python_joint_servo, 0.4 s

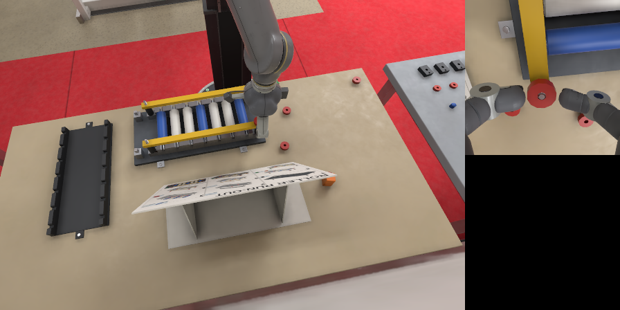R joints 25 46 35 109 -52 47 -154, 562 28 943, -4 0 -100, -100 7 4, 33, tips 0 -29 158, 30 122 159, 0 27 160, -30 122 159. Torso joints 881. Base. Camera 988 -84 1594, -44 2 -90, 11 99 -3
arm.servo_j([0.438, 0.809, 0.609, 1.904, -0.904, 0.815, -2.684])
arm.gripper.move(0.033)
arm.move_thumb(0.000, -0.029, 0.158)
arm.move_index(0.030, 0.122, 0.159)
arm.move_middle(0.000, 0.027, 0.160)
arm.move_ring(-0.030, 0.122, 0.159)
torso.move(0.881)
base.move(0.000, 0.000, 0.000)

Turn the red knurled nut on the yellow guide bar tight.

arm.servo_j([0.431, 0.798, 0.598, 1.918, -0.898, 0.785, -2.623])
arm.gripper.move(0.023)
arm.move_thumb(0.000, -0.025, 0.158)
arm.move_index(0.030, 0.125, 0.156)
arm.move_middle(0.000, 0.022, 0.160)
arm.move_ring(-0.030, 0.124, 0.157)
